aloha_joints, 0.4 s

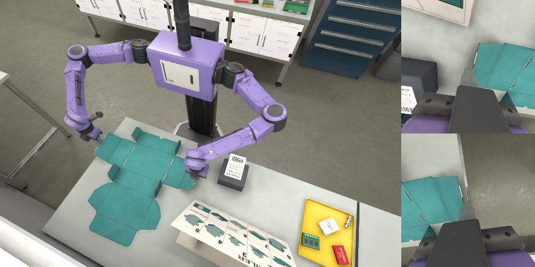R joints 102 60 71 98 -57 -97 65, 519 -309 56, 0 -1 -100, 3 -100 1, 0. L joints 101 54 72 104 -57 -97 80, 500 242 55, 0 1 -100, 4 -100 -1, 0. Torso joints 698. Base. Camera 774 388 958, -47 -21 -86, -38 93 -2
[1.762, 0.948, 1.258, 1.815, -0.996, -1.684, 1.390, 0.00, 1.773, 1.043, 1.241, 1.716, -0.988, -1.693, 1.134, 0.00, 0.698, 0.000, 0.000, 0.000]

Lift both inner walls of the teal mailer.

[1.825, 0.841, 1.265, 1.800, -0.909, -1.710, 1.478, 0.00, 1.826, 0.964, 1.253, 1.741, -0.912, -1.734, 1.243, 0.00, 0.697, 0.000, 0.000, 0.000]
